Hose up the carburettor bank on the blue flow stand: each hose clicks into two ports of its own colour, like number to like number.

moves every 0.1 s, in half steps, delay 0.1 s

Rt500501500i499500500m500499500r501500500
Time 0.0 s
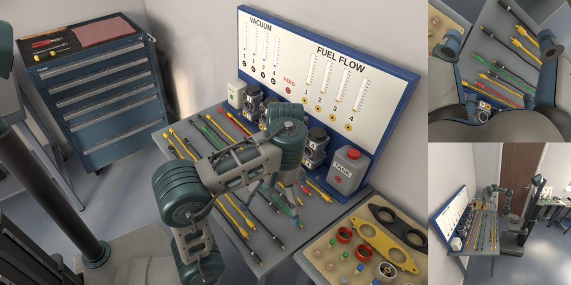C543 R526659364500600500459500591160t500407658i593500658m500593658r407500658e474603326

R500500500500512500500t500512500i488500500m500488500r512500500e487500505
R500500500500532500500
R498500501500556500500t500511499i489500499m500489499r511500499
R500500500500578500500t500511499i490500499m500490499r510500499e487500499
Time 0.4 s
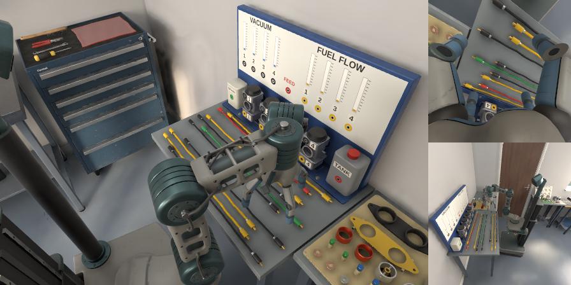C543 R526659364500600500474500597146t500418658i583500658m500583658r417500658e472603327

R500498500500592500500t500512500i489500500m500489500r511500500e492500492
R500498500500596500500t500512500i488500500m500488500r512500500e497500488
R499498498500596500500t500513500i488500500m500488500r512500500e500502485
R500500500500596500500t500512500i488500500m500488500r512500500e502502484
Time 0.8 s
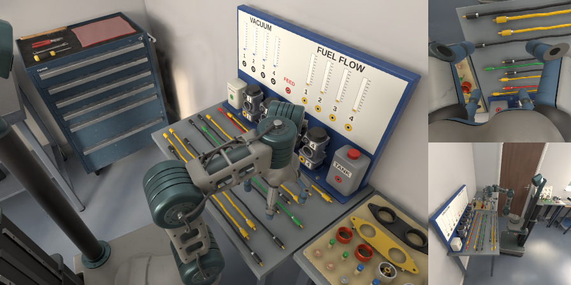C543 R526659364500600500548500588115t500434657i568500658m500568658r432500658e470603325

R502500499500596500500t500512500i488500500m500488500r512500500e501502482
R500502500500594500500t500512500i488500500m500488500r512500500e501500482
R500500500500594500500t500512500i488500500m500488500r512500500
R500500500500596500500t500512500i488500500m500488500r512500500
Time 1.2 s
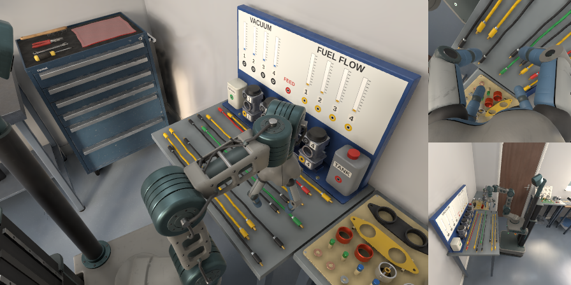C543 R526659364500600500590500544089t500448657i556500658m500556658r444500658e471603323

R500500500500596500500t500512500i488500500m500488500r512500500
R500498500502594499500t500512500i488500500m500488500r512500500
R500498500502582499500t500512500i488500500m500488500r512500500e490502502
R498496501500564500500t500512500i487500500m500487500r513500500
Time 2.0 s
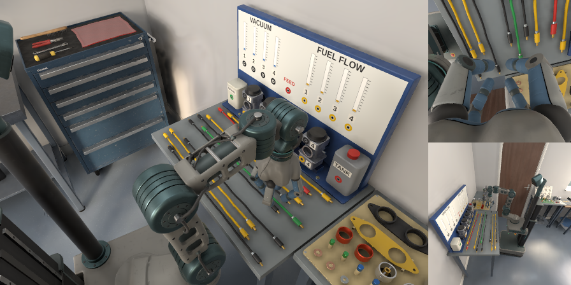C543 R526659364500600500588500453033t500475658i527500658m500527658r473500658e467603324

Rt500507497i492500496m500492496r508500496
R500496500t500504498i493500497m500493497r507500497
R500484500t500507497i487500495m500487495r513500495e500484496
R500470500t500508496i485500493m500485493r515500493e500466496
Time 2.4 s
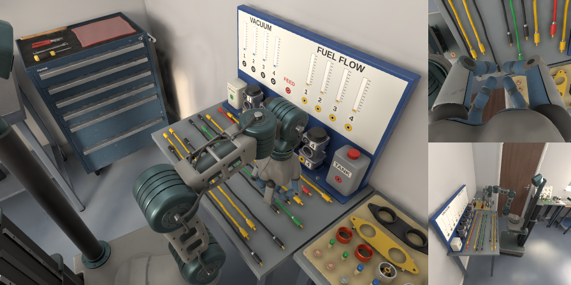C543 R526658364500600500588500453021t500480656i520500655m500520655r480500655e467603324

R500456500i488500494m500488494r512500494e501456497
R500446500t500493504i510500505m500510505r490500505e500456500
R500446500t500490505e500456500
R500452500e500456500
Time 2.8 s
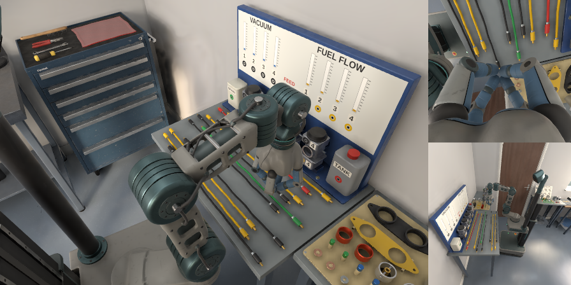C543 R526647364500600500588500453020t500479657i519500655m500519656r481500655e467593324

R500458500t500497501e500458500
R500462500e498458501
R500460500e498458501
R500458500e499458498
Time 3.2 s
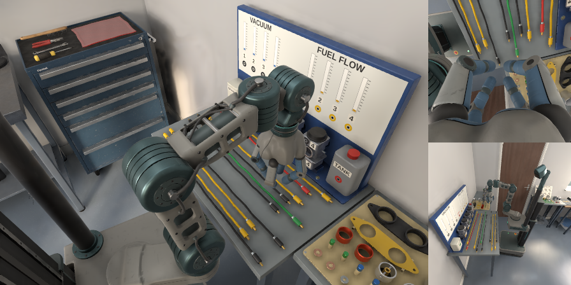C543 R526639364500600500588500453028t500477657i523500658m500523658r477500658e467586324

R500458500e499458498
R500466500e499458498
R500480500e497468499
hold
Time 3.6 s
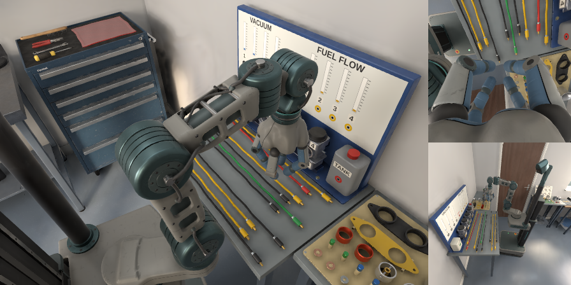C543 R526631364500600500588500453028t500477657i523500658m500523658r477500658e467577324

hold
R500500500
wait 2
B500500501
B500500505
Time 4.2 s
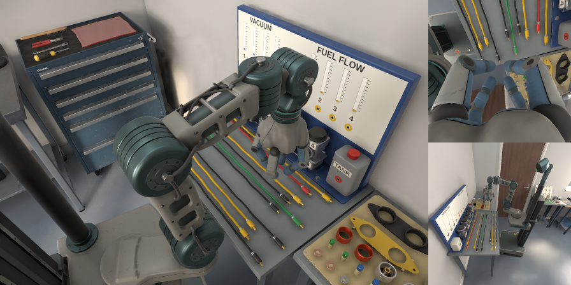C543 R526631364500600500588500453028t500477657i523500658m500523658r477500658e467575324

B500500512
B500500519
B500500525
B500500530
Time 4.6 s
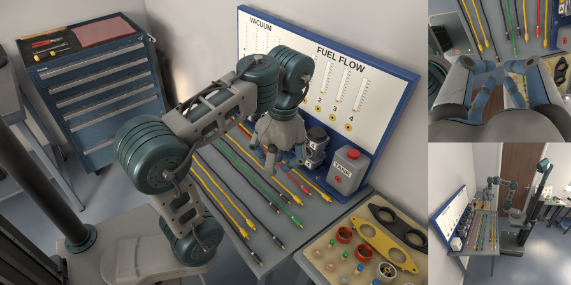C543 R524631368500600500590500457028t500477657i523500658m500523658r477500658e467575327

B500500535
B500500540
B500500545
R499500503 B500500550
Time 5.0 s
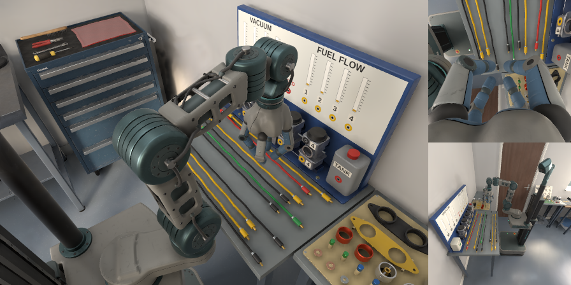C543 R519631378500600500594500465028t500477657i523500658m500523658r477500658e466575331

B500500555
B500500560
B500500564
B500500567
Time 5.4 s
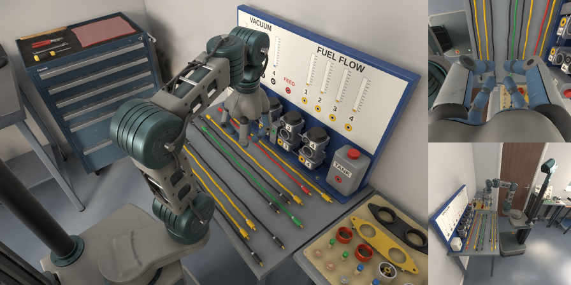C543 R507631394500600500598500482028t500477657i523500658m500523658r477500658e463575338

B500500571
B500500574
R500500500500498500500 B500500577
B500500579
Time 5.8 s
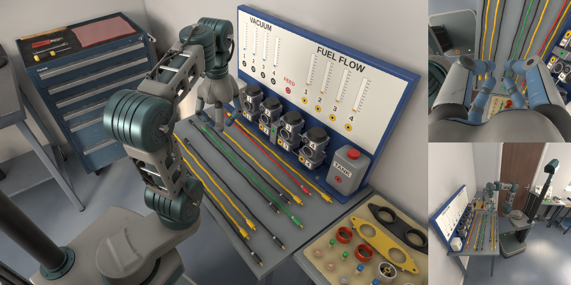C543 R489631411500600500600500503028t500477657i523500658m500523658r477500658e457575347

B500500582
B500500583
B500500584
B500500585
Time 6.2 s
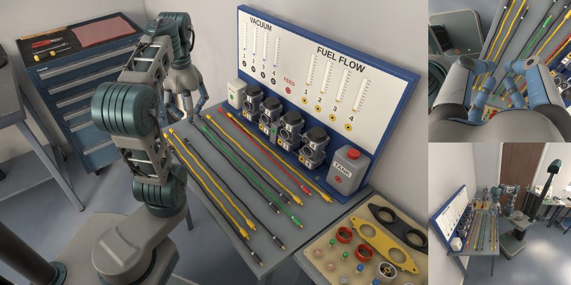C543 R464631426500600500596500528028t500477657i523500658m500523658r477500658e449575356

B500500586
B500500585
R499498498 B500500584
B500500583
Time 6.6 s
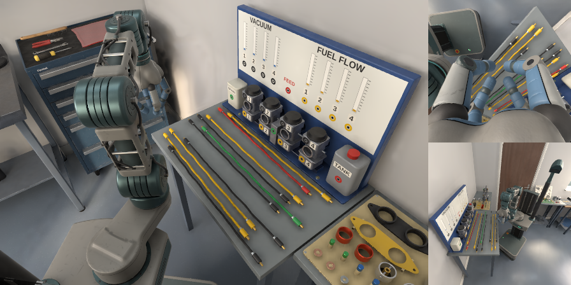C543 R434631434500600500585500552028t500477657i523500658m500523658r477500658e438575362

B500500582
B500500580
B500500578
B500500575
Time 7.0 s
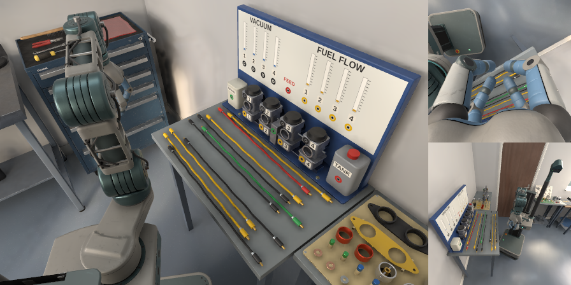C543 R405631434500600500570500572028t500477657i523500658m500523658r477500658e426575365

B500500572
B500500568
B500500564
B500500560
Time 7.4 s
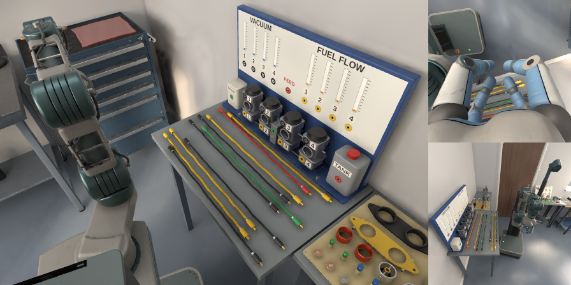C543 R379631428500600500552500585028t500477657i523500658m500523658r477500658e415575366

R501500502 B500500556
B500500551
B500500546
B500500540
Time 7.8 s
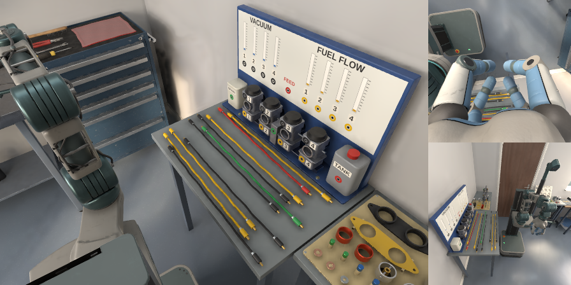C543 R359631418500600500535500594028t500477657i523500658m500523658r477500658e405575364

B500500535
B500500530
R502500499 B500500525
B500500518
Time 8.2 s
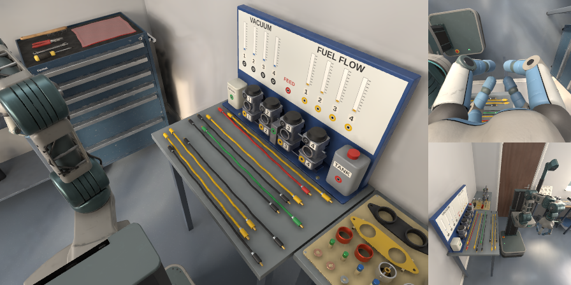C543 R350631412500600500526500597028t500477657i523500658m500523658r477500658e402575363

R503500501500502500500 B500500512
B500500506
B503500499
B512500489
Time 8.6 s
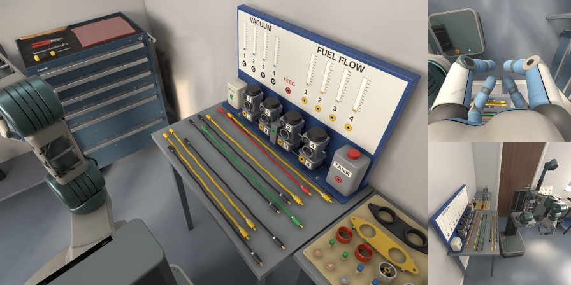C543 R346631409500600500523500597028t500477657i523500658m500523658r477500658e400575362

B524499476
R498502505 B536499464
B547498456
B555497449
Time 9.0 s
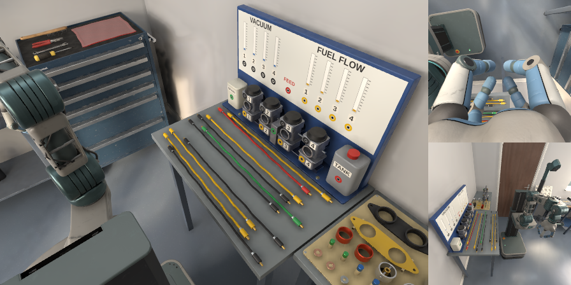C543 R347631421500600500529500596028t500477657i523500658m500523658r477500658e397575371

R500502504 B560497444
B562497443
B562497443
B559497445
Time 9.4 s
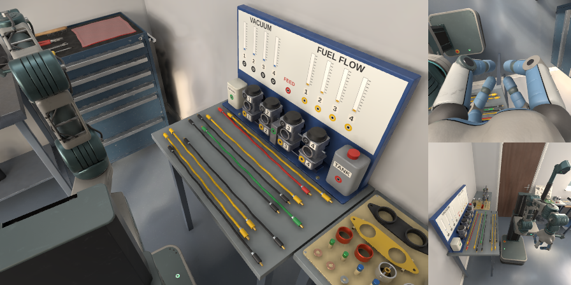C543 R351631458500600500546500589028t500477657i523500658m500523658r477500658e391575402

B553497451
B545498459
B535499469
B523499480
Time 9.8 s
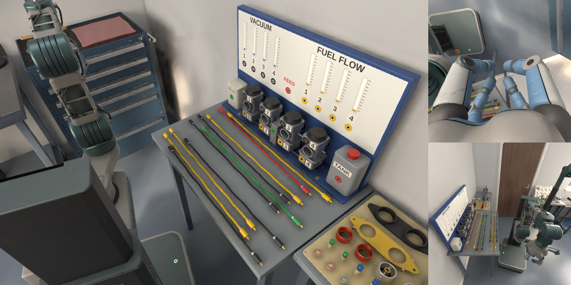C543 R359631482500600500558500582028t500477657i523500658m500523658r477500658e390575418

B511499490
R500498496
R498498496
hold
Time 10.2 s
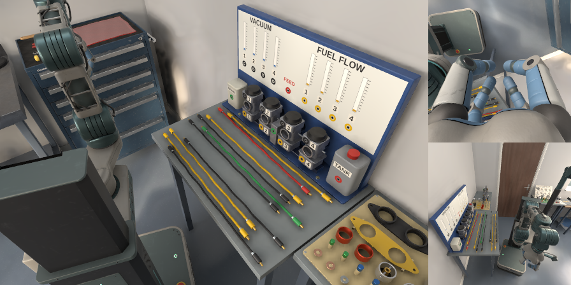C543 R361631489500600500561500579028t500477657i523500658m500523658r477500658e390575424

hold
hold
B500500500
R501502502
R503504507500496500500
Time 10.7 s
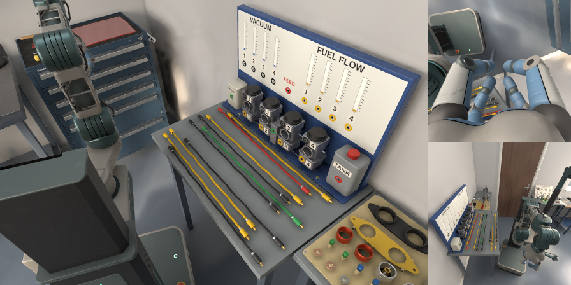C543 R361631489500600500561500579028t500477657i523500658m500523658r477500658e390575424

R505510513501492502500
R511518521503486501500e494500507
R514524529503480503500e489498509
R515530535503476503500e488498514
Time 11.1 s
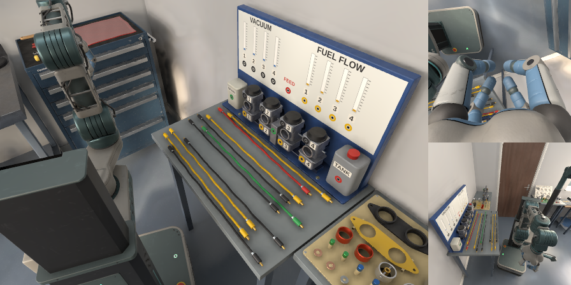C543 R362633492500600501556500583028t500477657i523500658m500523658r477500658e390575425

R521536539504472505500e491498519
R524542542505468507500e492500523
R525546544507464510500e494500527
R527550543509460516500e497500529
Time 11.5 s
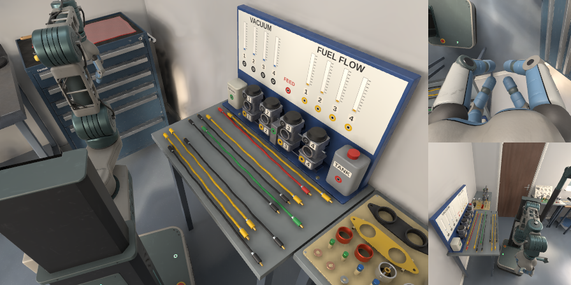C543 R366641500496600502538499593028t500477657i523500658m500523658r477500658e388575429

R528552540510458519500e503500532
R526552537515458524500e508502534
R522550532519456529500e513504536
R521542528525460533500e519504535
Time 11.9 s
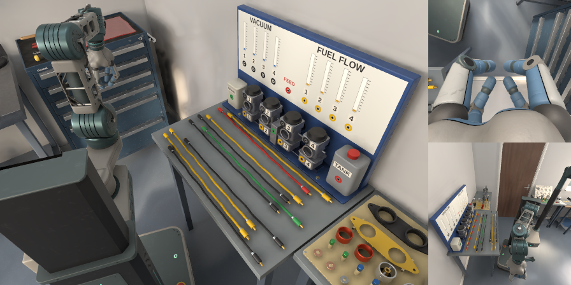C543 R371652509481598506509496600028t500477657i523500658m500523658r477500658e388575436

R522532526529472538500e527506532
R528522521525494539500e531506528
R539516516514524538500e533506521
R549514512503548538500e531506511
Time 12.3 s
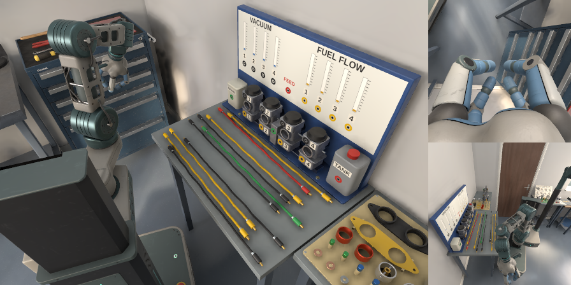C543 R375659515454587516493478597028t500477657i523500658m500523658r477500658e393576443

R555512507497560540500e528508505
R558506504496564543500e530508500
R562500502497568545500e532508493
R568494502497568545500e532510489
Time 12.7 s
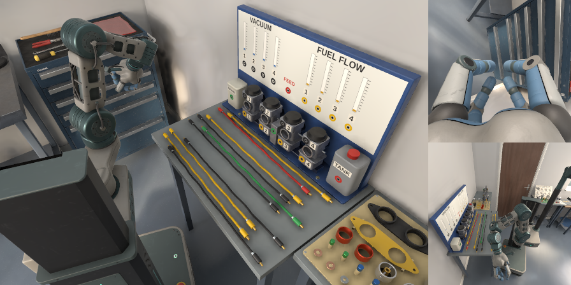C543 R387660518441569541544485589028t500477657i523500658m500523658r477500658e401578445

R576490500498570546500e534510483
R588488497501574548500e534510477
R602488489501576549500e534512473
R613488480501576549500e532512467
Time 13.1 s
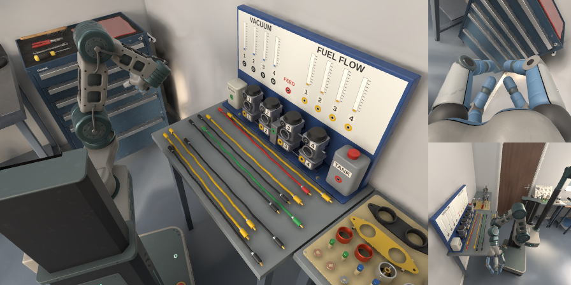C543 R405658519450550570584509553028t500477657i523500658m500523658r477500658e408580440

R636490466502580547500e529512460
R674490444504588540500
R713490408502596536500
R737488367503602532500
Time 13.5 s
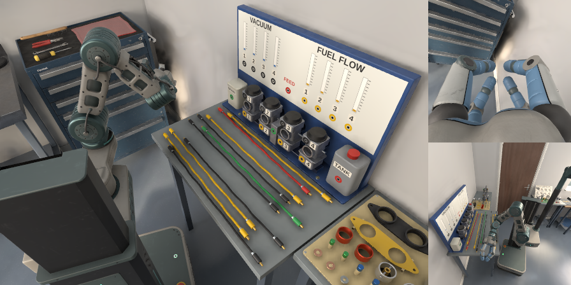C543 R432655513480538590593536506028t500477657i523500658m500523658r477500658e413582434

R728488331505602528500e508496442
R695486315509596522500e496498450
R655484313511586517500
R622484322512576512500
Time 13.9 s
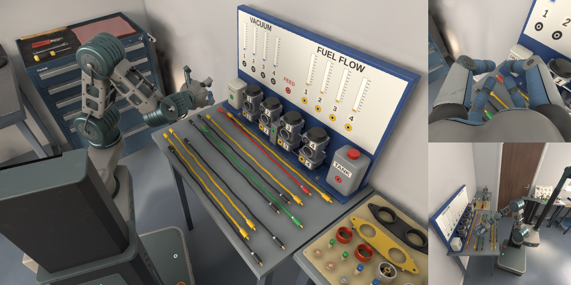C543 R481653481538537585564556448028t500477657i523500658m500523658r477500658e416581422

R589486341510564509500
R559486368509550505500
R538490401506538504500
R525494435503524501500
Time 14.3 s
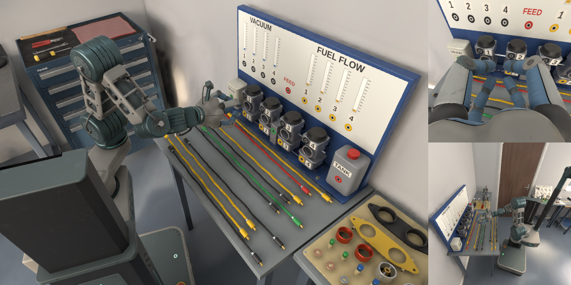C543 R503649447570535562530565430028t500477657i523500658m500523658r477500658e416579415

R511498469502512499500
R502500490
hold
hold
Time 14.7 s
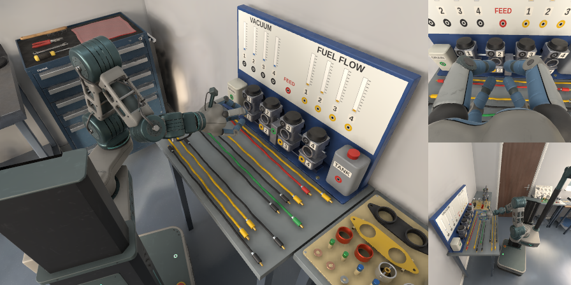C543 R507649438577534554521567429028t500477657i523500658m500523658r477500658e416579414

R500500500
R502500499
R509500490499504509500
R520500476502510519500
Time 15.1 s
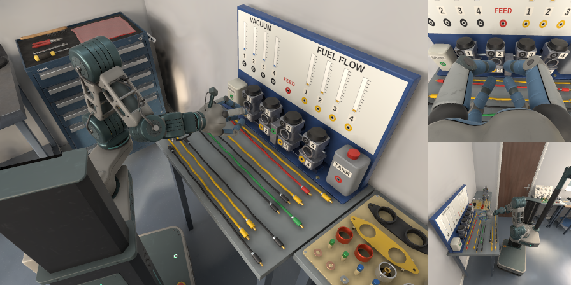C543 R507649438577534554521567428028t500477657i523500658m500523658r477500658e416579415

R535500459504516529500
R546502446503524538500
R555502435503530542500
R560500431501536543500
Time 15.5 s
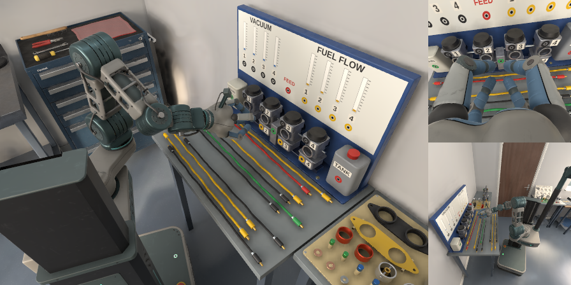C543 R514649430574549546499570428028t500477657i523500658m500523658r477500658e416577417

R561500429501540543500
R561500429500544541500
R561502429499546538500
R564502430495548535500
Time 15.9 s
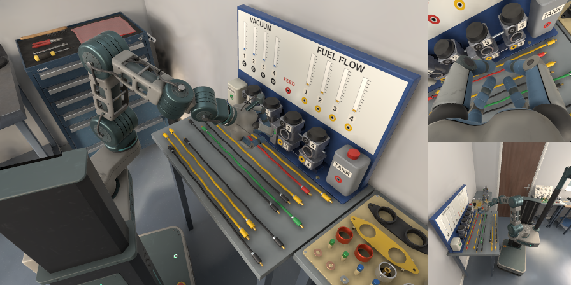C543 R527650415565571527459563434028t500477657i523500658m500523658r477500658e423578417

R564504430494550531500
R564506431492552527500
R564516436489554520500
R566530446483554511500
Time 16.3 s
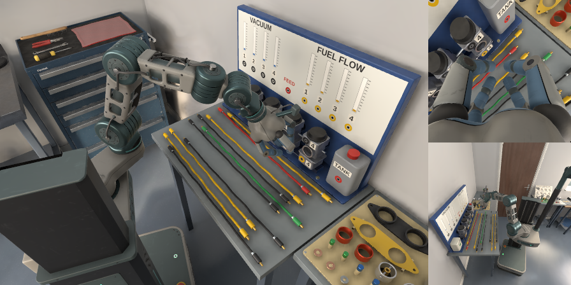C543 R542652397550587499422545457028t500477657i523500658m500523658r477500658e443584414

R564560471480550498500
R558588493476544484500
R547600513475534476500
R537600526477524471500
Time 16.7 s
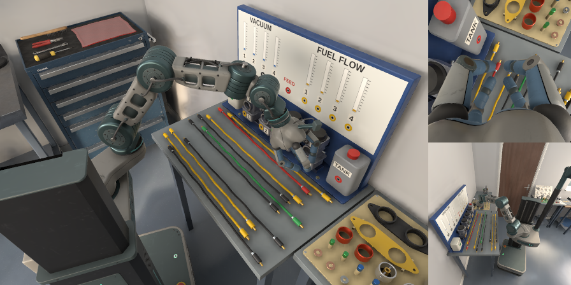C543 R554663391547584474412543479028t500476657i523500658m500523658r477500658e454592419

R528584525481516476500
R519564520485510480500
R511536511491504489500
hold
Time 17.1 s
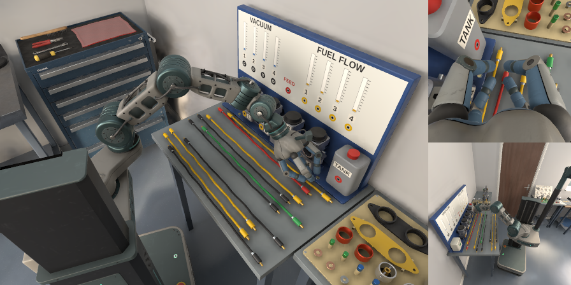C543 R561680395555571457418555486028t500476657i523500658m500523658r477500658e461603428

R498502501499500498500
R498502501
hold
R502500499
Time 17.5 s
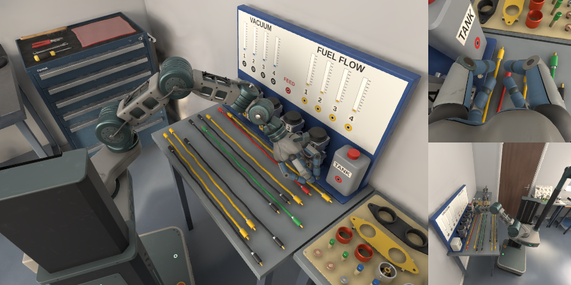C543 R561681396557569456419557485028t500476657i523500658m500523658r477500658e462605430

R514502487
R533506475
R547514463500502500500
R553524460
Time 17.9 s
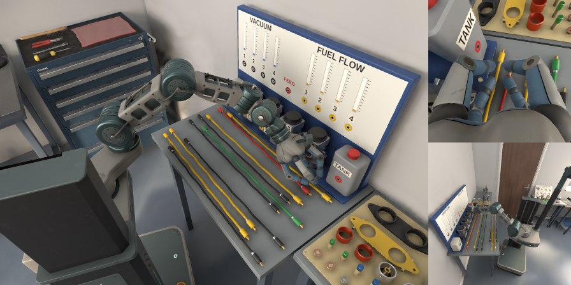C543 R566682392557569455419557485028t500476657i523500658m500523658r477500658e467608427

R538536471
R519542490
R503542501
R499532503
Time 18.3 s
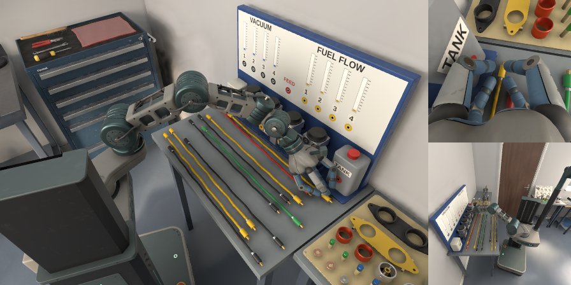C543 R572689387556570455419556486028t500476657i523500658m500523658r477500658e472614424

R499528503t500505500i495500500m500498501r505500500
Rm500501503
Rt500505500i495500500m500503504r505500500
R500516500500500500500t500505500i494500500m500504505r505500500
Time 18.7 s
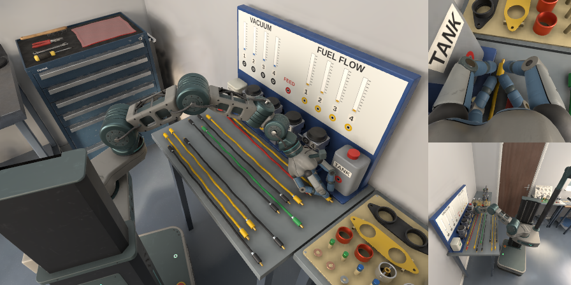C543 R572692388556570455419556486009t500481658i520500658m500509653r480500658e473616424

Rt500505500i495500500m500504505r505500500
Rt500505500i494500500m500503505r505500500
Rt500505500i494500500m500502504r506500500
Rt500505500i493500499m500501503r506500499
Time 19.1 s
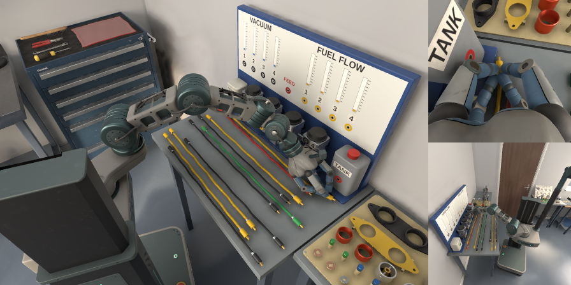C543 R573692388556570455418556486001t500486658i515500658m500506654r485500658e473616424

Rt500506500i492500499m500500503r507500499
R499510498t500506499i491500498m500504502r509500498
Rt500507499i490500498
Rt500508498i489500497r511500497
